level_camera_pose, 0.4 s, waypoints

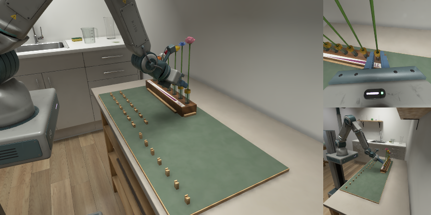R 77 305 830, 62 58 54, 66 0 -75, 17. Base. Camera 1273, -1 44 90, 100 2 0
R519576458562558554566500425017 B500500500

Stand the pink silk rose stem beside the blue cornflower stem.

R507569454562558554566500425017
